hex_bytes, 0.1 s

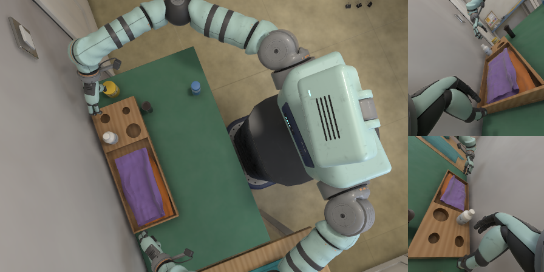R -337 1020 227, 0 100 0, -22 0 -98, 63, tips 13 1 105, 18 77 105, 3 77 105. L -186 1092 -216, -21 96 17, 74 27 -61, 7, tips 12 -26 105, 13 -53 105, 5 -37 63. Base. Camera 1165, 0 99 11, 100 0 0

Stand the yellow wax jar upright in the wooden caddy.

7AE71E84180080080038A800800800800800800800800800800800800800800800EA4800800800800800800800800800800800800
